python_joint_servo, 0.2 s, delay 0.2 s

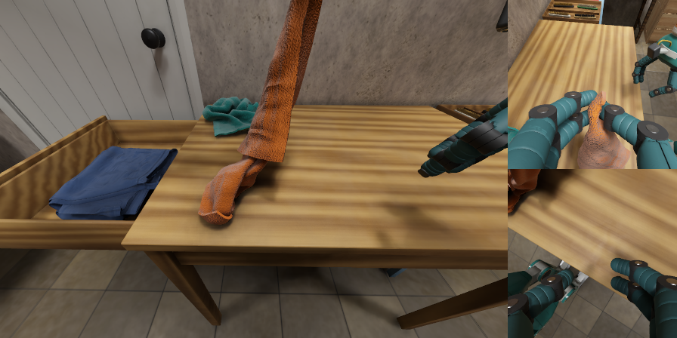R joints 44 63 -31 127 79 -86 114, 380 -183 932, 13 31 -94, 63 -76 -16, 40, tips 0 -29 145, 12 28 146, -12 28 147. L joints 75 42 -38 96 91 -71 74, 509 -20 1107, 17 -72 -68, -98 -21 -2, 0, tips 0 9 145, 12 -2 147, -12 0 147. Torso joints 484. Base. Head 9 40. Camera 192 13 1050, 76 11 -64, 15 -99 0
right.servo_j([0.762, 1.094, -0.535, 2.210, 1.377, -1.507, 1.984])
right.gripper.move(0.040)
right.move_thumb(0.000, -0.029, 0.145)
right.move_index(0.012, 0.028, 0.146)
right.move_middle(-0.012, 0.028, 0.147)
left.servo_j([1.312, 0.736, -0.663, 1.672, 1.592, -1.240, 1.287])
left.gripper.move(0.000)
left.move_thumb(0.000, 0.009, 0.145)
left.move_index(0.012, -0.002, 0.147)
left.move_middle(-0.012, 0.000, 0.147)
torso.move(0.484)
base.move(0.000, 0.000, 0.000)
head.move(0.149, 0.699)

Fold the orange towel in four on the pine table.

right.move_middle(-0.012, 0.029, 0.147)
left.servo_j([1.320, 0.772, -0.609, 1.783, 1.508, -1.103, 1.516])
left.move_thumb(0.000, -0.017, 0.130)
left.move_index(0.012, 0.019, 0.134)
left.move_middle(-0.012, 0.021, 0.134)
